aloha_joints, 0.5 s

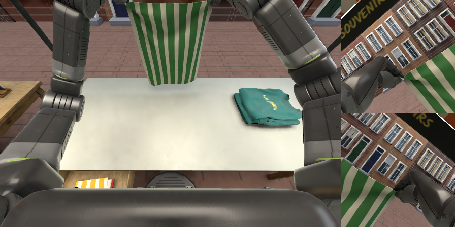R joints 87 36 -57 92 27 -55 49, 662 -154 1349, 76 12 -64, 63 10 77, 0, tips 12 43 124, 22 48 125, 3 52 126, -12 47 122, -28 49 109. L joints 70 24 -26 94 20 -65 25, 657 180 1349, 76 -9 -64, -64 8 -77, 0, tips 14 -46 123, 23 -49 125, 4 -49 126, -13 -47 122, -27 -49 110. Torso joints 364. Base. Head 0 54. Camera 65 0 1446, 58 0 -81, 0 -100 0
[1.224, 0.410, -0.459, 1.645, 0.350, -1.141, 0.433, 0.00, 0.014, -0.046, 0.123, 0.023, -0.049, 0.125, 0.004, -0.049, 0.126, -0.013, -0.047, 0.122, -0.027, -0.049, 0.110, 1.516, 0.635, -0.999, 1.613, 0.479, -0.959, 0.854, 0.00, 0.012, 0.043, 0.124, 0.022, 0.048, 0.125, 0.003, 0.052, 0.126, -0.012, 0.047, 0.122, -0.028, 0.049, 0.109, 0.364, 0.000, 0.000, 0.000, 0.001, 0.942]

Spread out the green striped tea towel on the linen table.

[1.224, 0.411, -0.459, 1.647, 0.349, -1.142, 0.434, 0.00, 0.016, -0.058, 0.119, 0.020, -0.039, 0.121, 0.004, -0.042, 0.123, -0.013, -0.047, 0.122, -0.027, -0.049, 0.110, 1.515, 0.635, -0.999, 1.615, 0.478, -0.960, 0.855, 0.00, 0.019, 0.073, 0.109, 0.018, 0.030, 0.117, 0.005, 0.040, 0.120, -0.012, 0.047, 0.122, -0.028, 0.050, 0.109, 0.364, 0.001, 0.000, 0.000, -0.001, 0.941]
